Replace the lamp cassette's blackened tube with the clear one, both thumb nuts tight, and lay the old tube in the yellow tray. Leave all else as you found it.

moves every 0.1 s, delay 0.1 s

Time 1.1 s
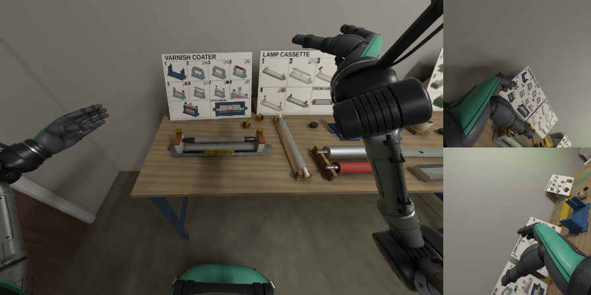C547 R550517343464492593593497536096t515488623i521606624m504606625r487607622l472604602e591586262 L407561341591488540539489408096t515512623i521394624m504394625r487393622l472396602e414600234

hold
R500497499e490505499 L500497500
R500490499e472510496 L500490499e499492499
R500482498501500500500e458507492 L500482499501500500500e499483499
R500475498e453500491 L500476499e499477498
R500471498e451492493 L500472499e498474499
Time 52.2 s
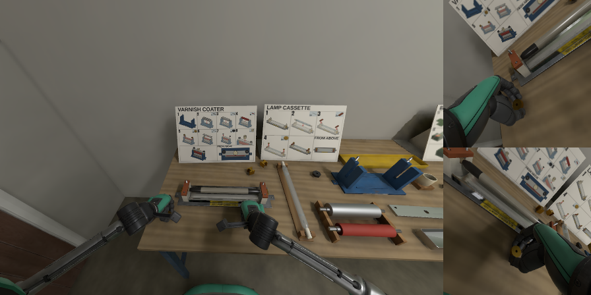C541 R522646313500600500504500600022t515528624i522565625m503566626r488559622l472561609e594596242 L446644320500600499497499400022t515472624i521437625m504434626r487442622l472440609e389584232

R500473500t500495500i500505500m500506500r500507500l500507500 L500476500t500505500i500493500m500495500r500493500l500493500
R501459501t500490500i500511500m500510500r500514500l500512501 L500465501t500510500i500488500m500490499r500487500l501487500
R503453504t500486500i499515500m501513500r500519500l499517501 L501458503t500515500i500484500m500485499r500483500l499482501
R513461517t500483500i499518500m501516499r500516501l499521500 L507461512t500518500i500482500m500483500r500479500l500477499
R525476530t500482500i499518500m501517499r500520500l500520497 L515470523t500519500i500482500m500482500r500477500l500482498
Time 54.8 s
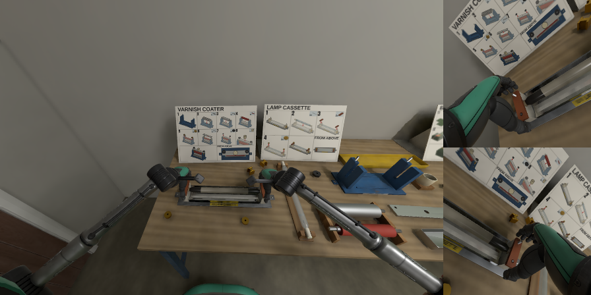C541 R544634340500600500504500600083t515497624i521596625m504596626r487596621l472596607e601588252 L461632344500600500498500400083t515503624i521404625m504405625r487404621l473405607e405594254

Rt500508500i500492500m500492500r500491500l500492502 Lt500491500i500509500m500509500r500509500l500508502
Rt500512500i500488500m500489500r500488500l500491502 Lt500488500i500512500m500512500r500513500l500509502
Rt500511500i500489500m500489500r500489500l500496500 Lt500492500i500505500m500506500r500505500l499503501
Rt500503500i500499500m500501499r500497500l499502499 Lm501500500r500503500l499499499
Rt500509500i500497500m500500499 Lt500490501i500503501m501501500
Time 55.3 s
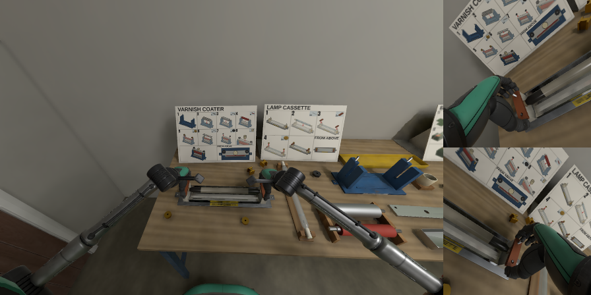C541 R544634340500600500504500600068t515505624i521588625m504588626r488584621l474583611e601588252 L461632344500600500498500400069t515496624i521412625m504412625r487415621l473416611e405594254

Rt500515500i500495500m500499499 Lt500486500i499506500m500503500
Rt500514500 Li499507500
Rt501514500i499490500m501493500r500498500l499501499 Lt501487500i499509500m500506500r500502500l499498498
R500500500l499501499 Lm500507499
Rl499501498 Li500509500
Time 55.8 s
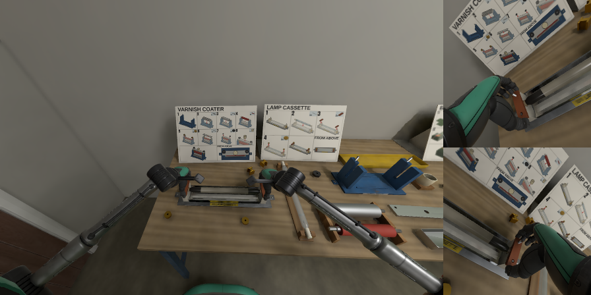C541 R544634339500600500504500600068t515507625i521589625m504590625r488584621l473583611e601588252 L461632344500600500498500400068t515493625i521411625m504411625r487416621l473416610e405594254

Ri500490500r500499500
hold
R500499500 L500499500
R500495500 L500495500
R500490500 L500490500
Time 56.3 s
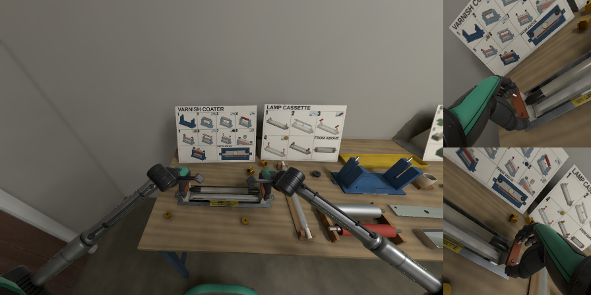C541 R544633339500600500504500600067t515506625i521588625m504589625r488583621l472584609e601588252 L461631344500600500498500400067t515494625i521412625m504412625r487417621l472415609e405594254

R500483500 L500482500
R501478497 L501478498t500486499m500505500
R504480486 L508480487e497496502
R507487473 L516487475
R510496463 L521495465
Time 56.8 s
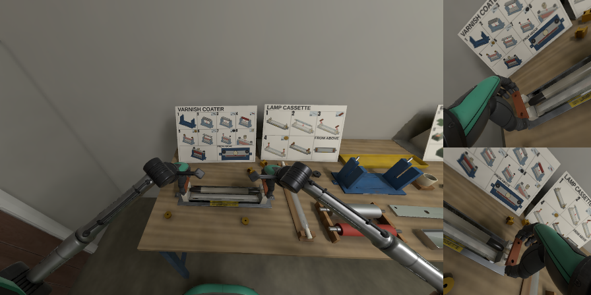C541 R545625334500600500504500600067t515506625i521588625m504589625r488583621l472585609e605585249 L464623339500600500498500400067t515494624i521412625m503411625r487417621l472415609e404593255

R511503459 L524501461499501500500
R512508459e524479471 L525505460
R512511461e523476473 L524508462
R510519467e517480477 L521517466
R507528474 L517526472
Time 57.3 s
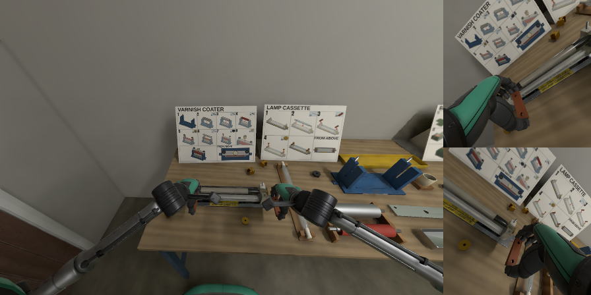C541 R551629315500600500504500600067t515506625i521588625m504589625r488583621l472585609e616575236 L476626320500600500497500400067t515494624i521412625m503411625r487417621l472415609e406597247

R504532485 L511532483
R502532494 L505534492
R500528499 L501530498
R500523500 L500525499
R500516500 L500518500
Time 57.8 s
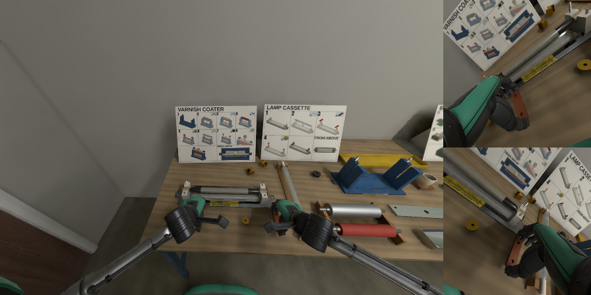C541 R552643311500600500504500600067t515506625i521588625m504589625r488583621l472585609e615577231 L479641315500600500497500400067t515494624i521412625m503411625r487417621l472415609e407598242

R500511500 L500513500
R500506500 L500507500
R500502500500501500500
Rt501515499m499495500
hold
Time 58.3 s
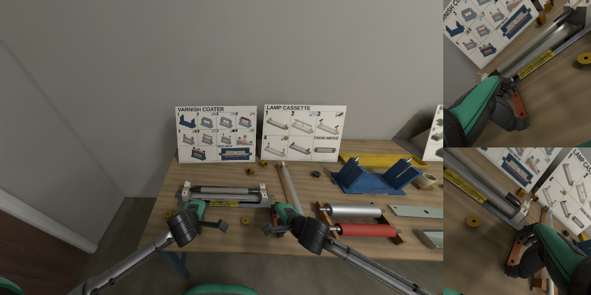C541 R552647311500600500504500600067t515506625i521588625m504589625r488583621l472585609e613579231 L479645315500600500497500400067t515494624i521412625m503411625r487417621l472415609e408599241

Rt501511500i500493500m499496500 Lt499490500i500506500m500504500
Rt500504500i500498500m500499500 L500499500t500497500i500502500m500501500
R501500500t500499500i500501500m501500500r500501500 L500498500t500501500i500499500m500499500r500499500
R501499500t500499500i500501500m501502500r500502500l500502500 L500497500t500501500i500499500m500499500r500498500l500498500
R500496500t500498500i500502500m501502500r500503500l500503500 L500496500t500502500i500498500m500498500r500497500l500497500
R500490500t500498500i500503500m500503500r500503500l500503500 L500491501t500502500i500497500m500497500r500497500
